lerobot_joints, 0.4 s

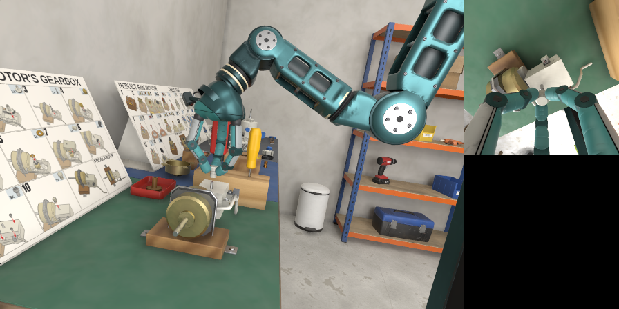R joints 6 8 111 20 -83 152, 468 -6 933, 0 0 -100, -90 -43 0, 13, tips 0 -14 151, 13 7 151, -13 8 151. Torso joints 768. Camera 408 562 1077, 5 -98 -20, -99 -7 13
{"j1.pos": 6.4, "j2.pos": 7.6, "j3.pos": 111.0, "j4.pos": 19.9, "j5.pos": -83.5, "j6.pos": 152.3, "grip.pos": 9, "thumb_x.pos": 0.0, "thumb_y.pos": -13.8, "thumb_z.pos": 151.3, "index_x.pos": 12.8, "index_y.pos": 7.4, "index_z.pos": 151.3, "middle_x.pos": -13.2, "middle_y.pos": 7.6, "middle_z.pos": 151.3, "t1.pos": 768.4}

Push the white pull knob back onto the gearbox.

{"j1.pos": 6.4, "j2.pos": 7.3, "j3.pos": 110.0, "j4.pos": 20.0, "j5.pos": -82.3, "j6.pos": 151.8, "grip.pos": 0, "thumb_x.pos": 0.0, "thumb_y.pos": 0.9, "thumb_z.pos": 143.3, "index_x.pos": -9.2, "index_y.pos": -3.6, "index_z.pos": 137.3, "middle_x.pos": 7.8, "middle_y.pos": -3.4, "middle_z.pos": 137.3, "t1.pos": 768.4}
